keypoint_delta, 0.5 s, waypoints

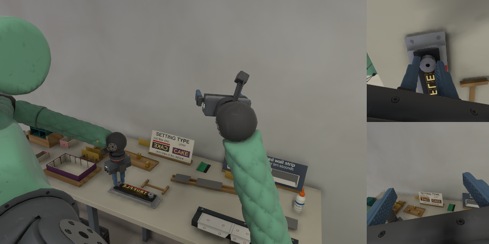R 114 267 747, -6 7 100, 100 5 5, 110. L -262 807 1031, 0 100 0, 73 0 69, 26. Camera 859, 2 43 90, 100 -4 0

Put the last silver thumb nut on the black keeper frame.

R500500500500500500500500500 L500500500486500462515500539
